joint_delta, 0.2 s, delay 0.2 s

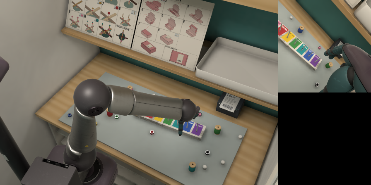R joints 89 17 33 109 34 41 -82, 362 -316 287, 0 0 -100, 100 0 0, 96, tips 15 -12 123, 23 106 124, 6 106 125, -10 40 66, -21 39 60. Torso joints 797. Base. Camera -416 -421 1277, 65 24 -72, 31 -95 -4

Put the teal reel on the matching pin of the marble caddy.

R466447405494501506591500t500500500i499500500m499500500r500500500l500500501 B500500500
